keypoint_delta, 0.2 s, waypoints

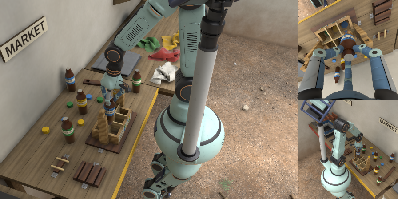R -114 773 794, -11 99 -4, -92 -12 -37, 25, tips 0 -20 146, 19 10 146, -17 10 146. Base. Camera 1041, 6 69 72, 100 -8 0

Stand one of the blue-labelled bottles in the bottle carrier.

R511513491488498492517502500t500510495i484491491m515494492 B500500500
